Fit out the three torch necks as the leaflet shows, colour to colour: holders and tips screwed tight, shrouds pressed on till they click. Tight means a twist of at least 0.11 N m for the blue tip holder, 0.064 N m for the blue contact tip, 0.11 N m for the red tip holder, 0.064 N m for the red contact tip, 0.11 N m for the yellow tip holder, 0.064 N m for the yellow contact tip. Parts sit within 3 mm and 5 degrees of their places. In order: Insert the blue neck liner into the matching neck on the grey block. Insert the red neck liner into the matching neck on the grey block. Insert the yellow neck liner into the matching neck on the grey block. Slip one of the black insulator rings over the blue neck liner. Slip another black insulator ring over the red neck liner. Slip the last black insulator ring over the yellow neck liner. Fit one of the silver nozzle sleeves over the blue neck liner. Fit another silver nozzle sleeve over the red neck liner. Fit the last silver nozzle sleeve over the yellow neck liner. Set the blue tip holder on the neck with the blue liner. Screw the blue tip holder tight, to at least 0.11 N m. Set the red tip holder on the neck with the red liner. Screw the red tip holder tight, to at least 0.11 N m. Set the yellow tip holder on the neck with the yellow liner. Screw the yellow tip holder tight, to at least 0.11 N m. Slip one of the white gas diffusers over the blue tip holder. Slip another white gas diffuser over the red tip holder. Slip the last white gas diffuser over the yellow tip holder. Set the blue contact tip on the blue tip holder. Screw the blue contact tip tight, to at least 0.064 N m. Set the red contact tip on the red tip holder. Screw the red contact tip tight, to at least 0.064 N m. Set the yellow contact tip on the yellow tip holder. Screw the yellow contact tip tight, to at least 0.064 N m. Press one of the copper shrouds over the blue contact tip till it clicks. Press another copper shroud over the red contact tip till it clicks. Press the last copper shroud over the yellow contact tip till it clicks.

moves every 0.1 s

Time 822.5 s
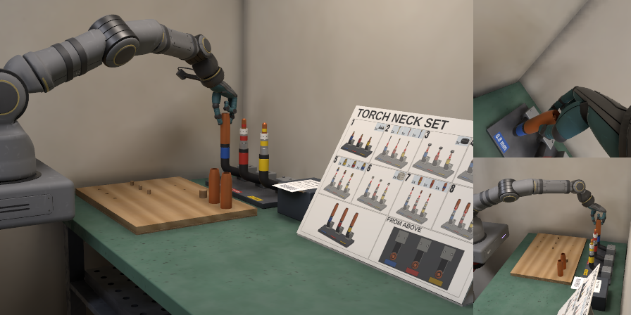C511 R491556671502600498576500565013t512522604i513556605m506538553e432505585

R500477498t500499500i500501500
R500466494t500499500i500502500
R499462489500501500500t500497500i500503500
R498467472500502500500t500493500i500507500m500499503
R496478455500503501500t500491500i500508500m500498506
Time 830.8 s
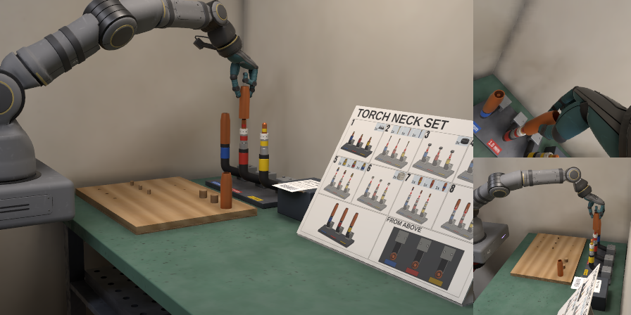C511 R503537651500600499585500553012t513522604i512555605m506538553e433496574

R502506501499500503500
R503506501498500503500
R503506501498500503500
R503506501498500503500
R503506501498500503500
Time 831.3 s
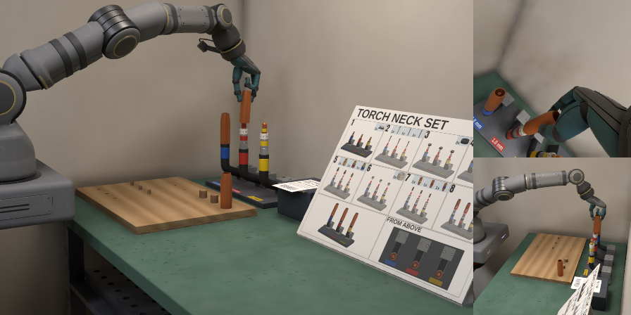C511 R504540652496600496584506553012t513522604i512555605m506538553e434500578

R502506501498500503500
R502506501498500503500
R502506501
R502505500499500502500t500515496i503483494
R501504500
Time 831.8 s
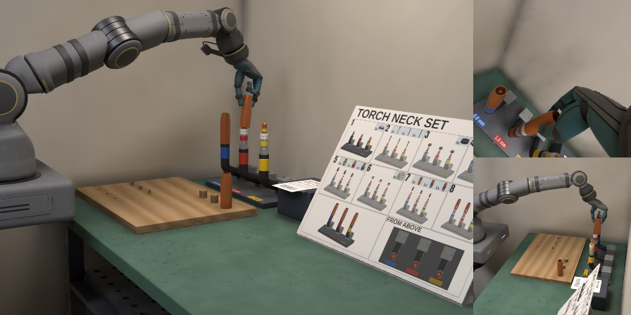C511 R505543652492600494584510553012t513522604i513555605m506538553e434505582

R500503499499500501500
hold
R499501499
R499501498
R498500498
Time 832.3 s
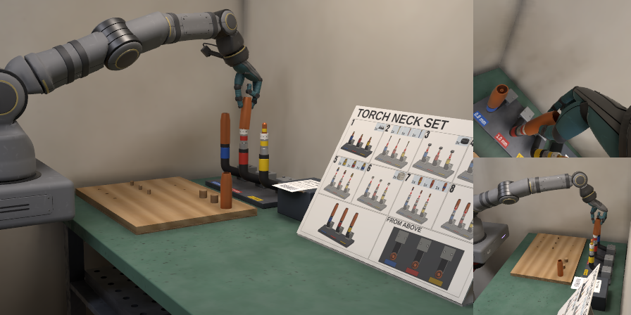C511 R504544653491599493584511553012t512521604i513555605m506538553e434506583

hold
R499500499
R499501499501500499500
R498501498502500498500
R498501497503500496500
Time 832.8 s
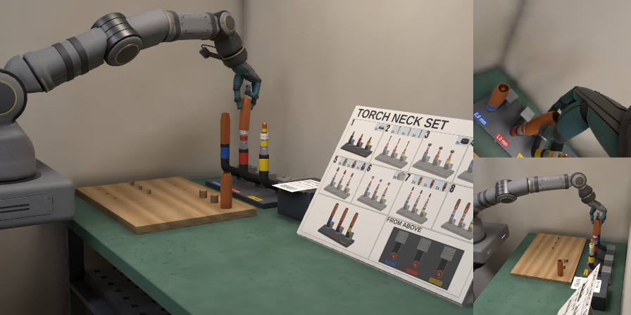C511 R504544652493600495584509553012t512521604i513555605m506538553e435504580

R498501497503500495500
R497503497503500495500
R497504497503500495500
R497505497503500496500
R498506498503500496500t502516496i502485495
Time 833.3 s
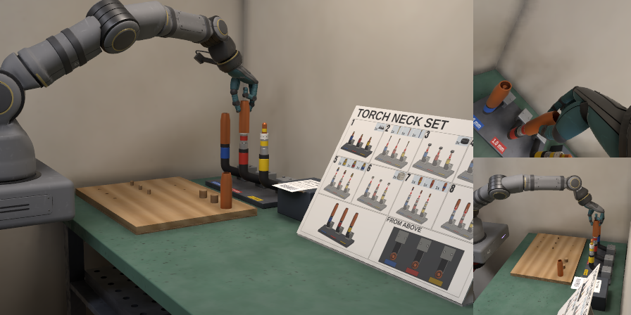C511 R503546651500600499585500553012t512521604i513555605m506538553e435497573

R498506499
R499505499
R500504499
R500504499
R500505499
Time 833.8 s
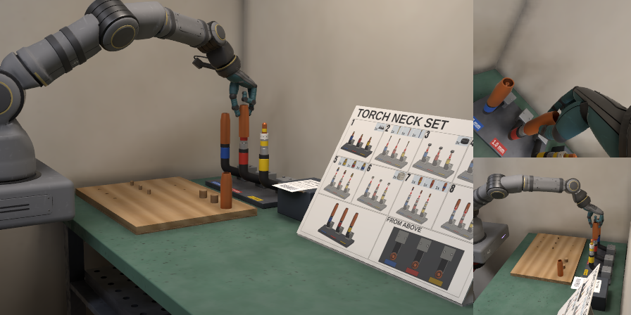C511 R503549651502600500585498553013t512521604i513555605m506538553e434496572

R500506500
R500506499
R500506500
R500506499
R500506499
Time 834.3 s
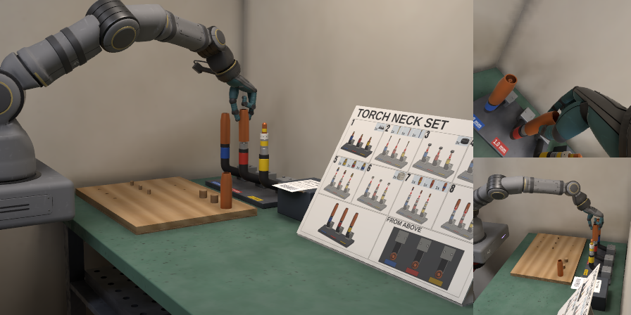C511 R502552651502600500585498553013t512521604i513555605m506538553e435497572

R500505499
R500503499
R500502500
R500503500
R500502500
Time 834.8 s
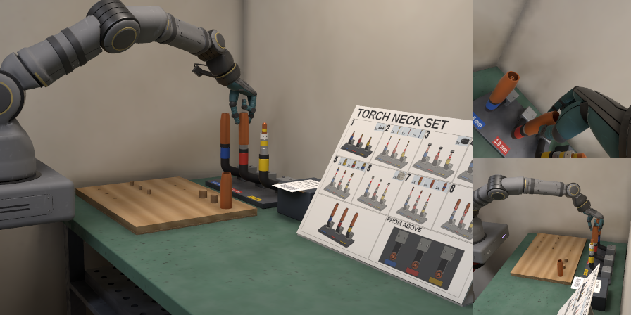C511 R502553651502600500585499553012t512521604i513555605m506538553e435497572

R500503499
R500504499t503516495
R500505499
R500505499
R500504500
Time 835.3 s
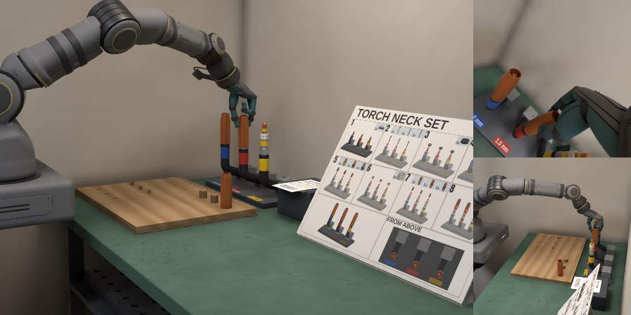C511 R502555651502600500585498553012t513521604i513555605m506538553e435497572

hold
hold
R500500499
hold
hold
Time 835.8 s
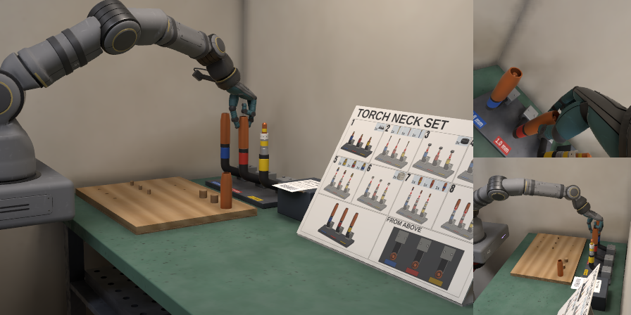C511 R502556651502600500585498553012t513522604i513555605m506538553e436498572

R500502499
R500505500e499499502
R500508499e499499502
R500511500
R500512499t500515496i503484495
R501512499
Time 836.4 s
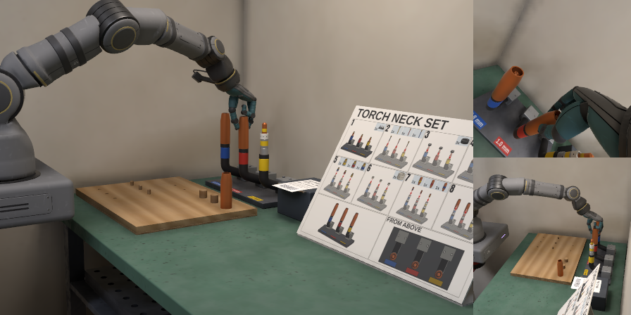C511 R502557651502600501585498553012t514522604i513554605m506538552e435497572

R501513499
hold
R500510499
R500505499
R500502499
R500498499
